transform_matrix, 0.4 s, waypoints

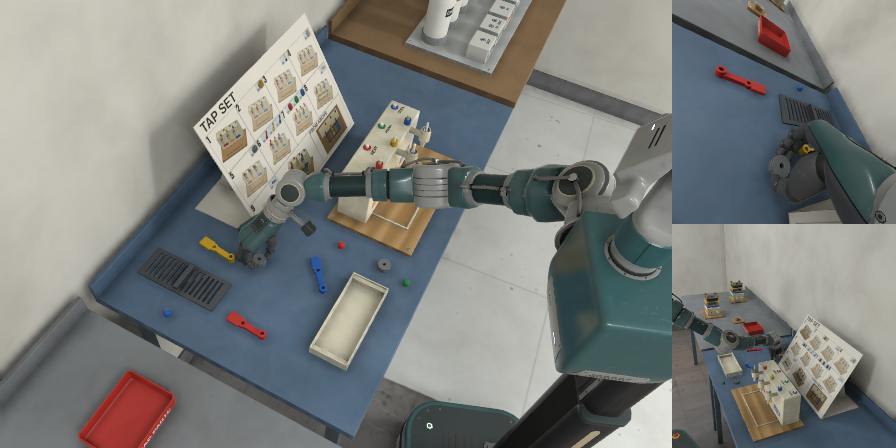R 663 -265 817, 0 0 -100, 77 64 0, 26, tips 16 25 124, 23 65 125, 6 66 125, -10 40 60, -21 39 54. Base. Camera 469 510 2042, 1 -60 -80, -99 -11 7
matrix: -0.635 0.772 -0.003 0.663 0.772 0.635 -0.001 -0.265 0.001 -0.003 -1.000 0.817; gripper: 0.026; thumb: 0.016 0.025 0.124; index: 0.023 0.065 0.125; middle: 0.006 0.066 0.125; ring: -0.010 0.040 0.060; little: -0.021 0.039 0.054
base: 0.000 0.000 0.000

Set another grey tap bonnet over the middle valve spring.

matrix: -0.649 0.761 -0.005 0.661 0.761 0.649 0.000 -0.266 0.003 -0.004 -1.000 0.845; gripper: 0.011; thumb: 0.016 0.038 0.121; index: 0.023 0.058 0.123; middle: 0.006 0.059 0.123; ring: -0.010 0.041 0.057; little: -0.021 0.039 0.052
